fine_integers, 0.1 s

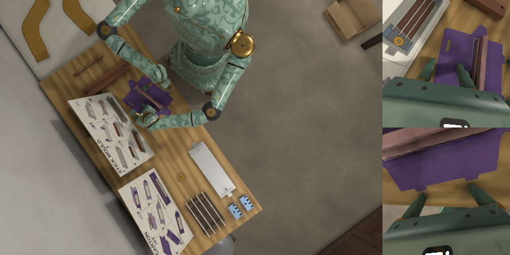R 399 -1 12, 0 0 -100, -1 -100 0, 104. L 589 -3 17, -3 -62 -78, -100 0 3, 52. Base. Camera 559 317 1528, -5 -3 -100, -62 78 1
39860,-54,1203,31416,-111,50,10350,58871,-291,1658,18318,-18117,6048,5210,0,0,0

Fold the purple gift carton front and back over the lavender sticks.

40202,-264,957,31336,-168,83,10386,58736,-377,1503,18352,-18089,5929,5247,11,-22,1
